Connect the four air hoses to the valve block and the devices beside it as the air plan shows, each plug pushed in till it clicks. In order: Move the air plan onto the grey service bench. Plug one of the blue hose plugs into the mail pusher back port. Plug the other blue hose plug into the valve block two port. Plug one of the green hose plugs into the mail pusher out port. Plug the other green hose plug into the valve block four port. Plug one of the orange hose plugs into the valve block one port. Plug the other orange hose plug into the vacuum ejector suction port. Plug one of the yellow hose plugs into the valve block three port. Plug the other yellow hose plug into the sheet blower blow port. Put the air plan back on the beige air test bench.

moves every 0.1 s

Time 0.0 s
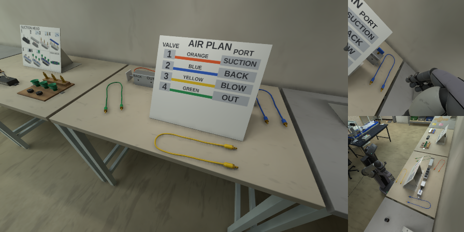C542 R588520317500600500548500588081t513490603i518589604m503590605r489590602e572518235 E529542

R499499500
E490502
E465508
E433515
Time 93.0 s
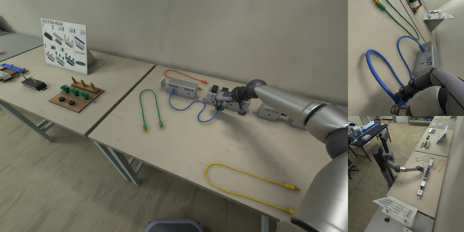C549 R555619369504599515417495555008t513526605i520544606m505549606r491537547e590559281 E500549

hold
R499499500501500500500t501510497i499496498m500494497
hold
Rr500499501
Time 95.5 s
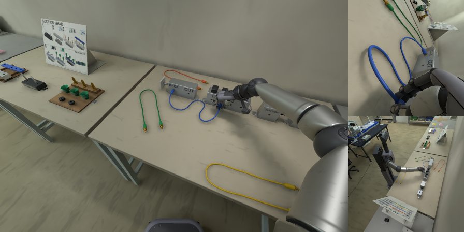C549 R557620373504598522410494543008t513526605i520544605m506549606r491536547e588562284 E500549

R501499502t502525490i497488495m499487493r501500500
R502499503t503530487i496486494m499484492
R503500505
R504500507
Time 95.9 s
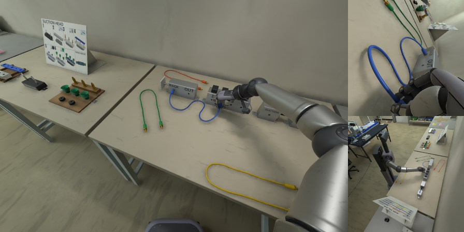C549 R557620373504598522410494543006t513527605i519543605m502549606r492536547e588563285 E500549

R507500510
R508500510t503529486i497486493r499501499
R509500511
R510501513
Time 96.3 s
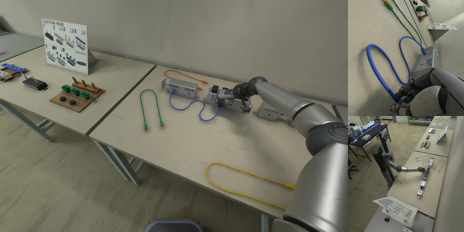C549 R558620375504598521409494542006t514528605i519544606m501548606r491537547e587564288 E500549

hold
hold
hold
hold
R504500505
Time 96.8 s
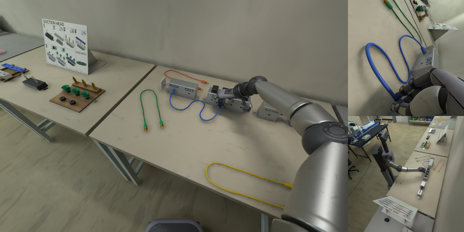C549 R559620377504598521409494542006t515528605i520545606m501549606r491537546e586565289 E500549

R500499501
R498499497
R497498494
R497498494
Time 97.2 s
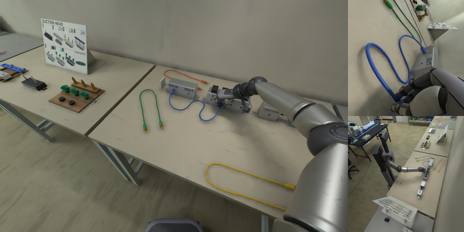C549 R558620375504597522410494542006t514528605i519544605m501549606r491537546e587563286 E500549

hold
hold
hold
hold
R499498498t502525489i498488495m503486493r500499501
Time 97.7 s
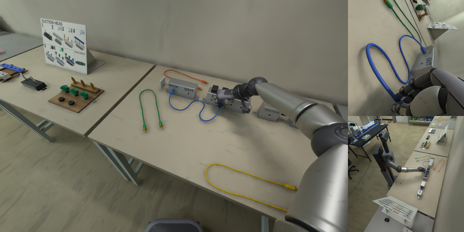C549 R557620374504597522410494543005t514528604i519544605m501549606r491537546e587562284 E500549

R500498500t500512495i500500498m504495496r501499504
Rt499495499i501515501m504508499r501498507
Rt499489500m504512499r500499506
R498493497t499487501i500517500m502513500r500499505
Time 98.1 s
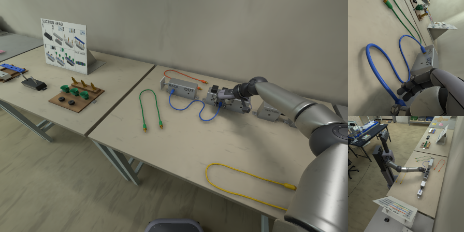C549 R558620374504597522410494543021t513523604i520556606m504557605r492535553e587563286 E500549

R497487494i500508499m502508500r500499503
R495480490t500496500m501503500
R494474487t500500499e510489487
R494475487m500499500
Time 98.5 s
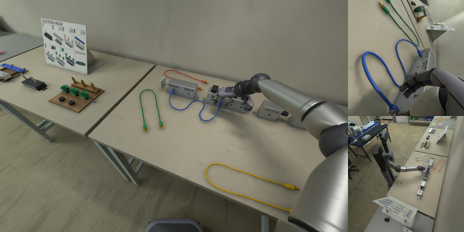C549 R557614372504597522410494543033t513516604i520562605m506562605r492534555e588560283 E500549

R495478489t500501500
R496486493
hold
hold
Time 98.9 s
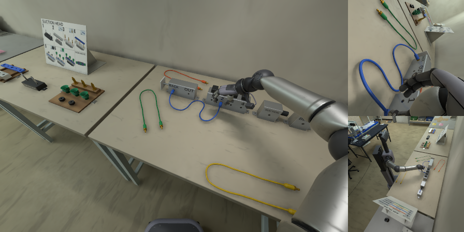C549 R556610370504597522410494543032t513517604i520562605m506561605r492534555e590558281 E500549

hold
B501501500
B505506504
B512516512
B521528520
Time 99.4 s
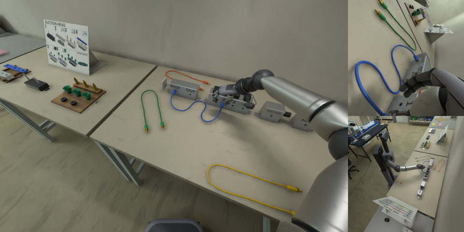C549 R555610370504597522410494543032t513517604i520562605m506561605r492534555e588558283 E500549

R495500502 B528538527
B534546532
B537550535
B537552536
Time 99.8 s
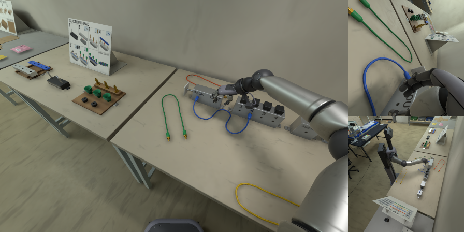C549 R555610370504598522410494543032t513517604i520562605m506561605r492534555e590558281 E500549

B535549534
B532544531
B527535525
B519525518
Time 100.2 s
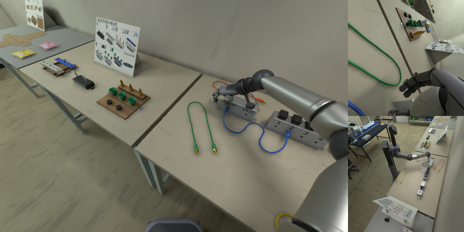C549 R556610369505598522410495543032t513517604i520562605m506561605r492534555e589558282 E500549

B510513510
hold
hold
hold
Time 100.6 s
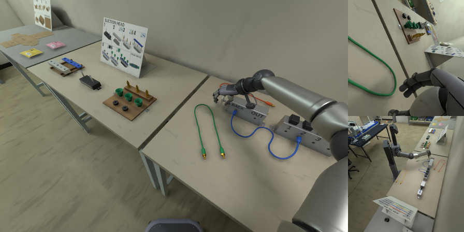C549 R556609369504597522410494543032t513517604i520562605m506561605r492534555e591558280 E500549

hold
hold
hold
hold
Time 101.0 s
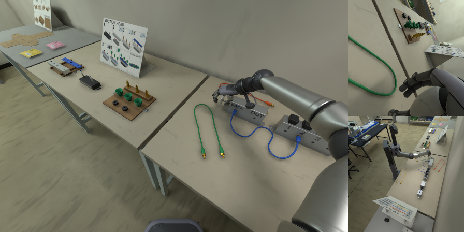C549 R556610369504598522410494543032t513517604i520562605m506561605r492534555e590558281 E500549

R498493492499497500500
R496488484498493501500
R493487468497487501500
R491490454496483502500
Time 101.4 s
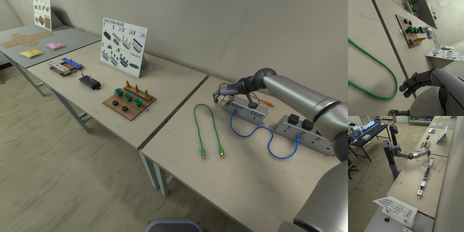C549 R555607365502598520408494538032t513517604i520562605m506561605r492534555e592557278 E500549

R489494442494479502500
R488497436493477501500
R487498433493476501500
R486500431492476500500
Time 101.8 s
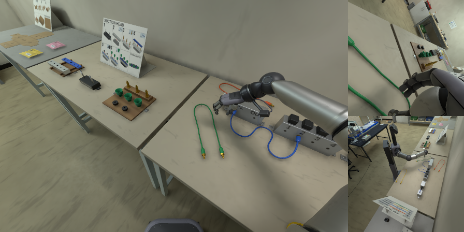C549 R552606349497599515402495519032t513517604i520562605m506561605r492534555e598557270 E500549

R486502432492476500500
R487506435493477500500
R489515445494482500500
R491524457496488500500
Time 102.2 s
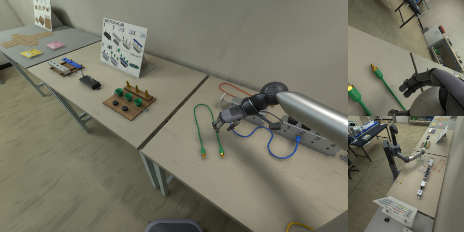C549 R547608326494600506401495491032t513517604i520562605m506561605r492534555e603560262 E500549

R494529473
R496528485498497500500
R498520494
hold
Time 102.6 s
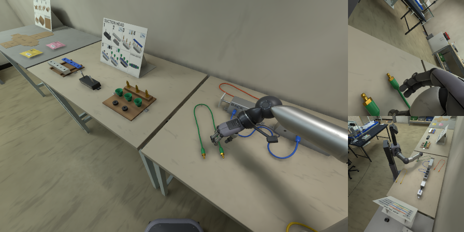C549 R546616319494600503401495486032t513517604i520562605m506561605r492534555e604563259 E500549

hold
hold
hold
R503508500
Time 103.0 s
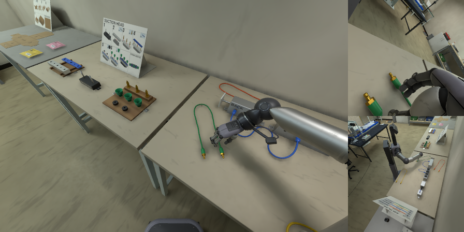C549 R546618319494600503401495486032t513517604i520562605m506561605r492534555e605563259 E500549

R506517501e502508498
R508524501
R507525501
R504522500
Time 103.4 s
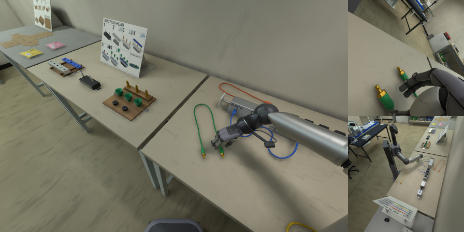C549 R548625319494600503401494486032t513517604i520562605m506561605r492534555e605565259 E500549

R502518500
R500511500
hold
R499502499
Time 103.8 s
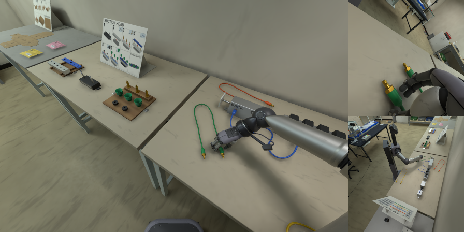C549 R549628319494600503401495486032t513517604i520562605m506561605r492534555e605566260 E500549

hold
R499500499
hold
Rt500505500i500496500m500495500
hold
